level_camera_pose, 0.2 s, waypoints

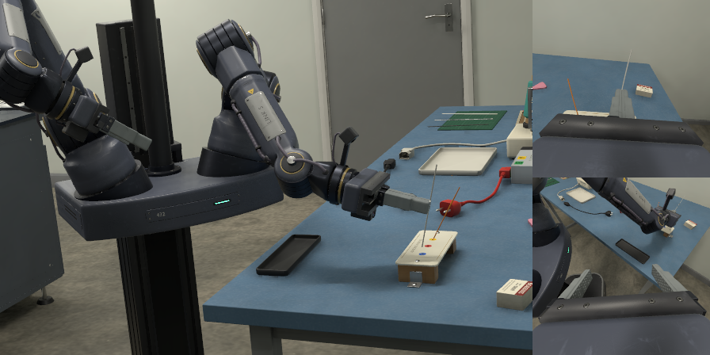R -254 274 1505, 75 59 29, 40 -6 -91, 110. L 221 404 1399, 90 23 -38, -39 0 -92, 0. Camera 1373, -2 23 97, 100 9 0
R437568626575559529540494409110 L555601600590523462461500408000

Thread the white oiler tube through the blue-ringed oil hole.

R437569626575559529540493409110 L555603599590523462461500408001
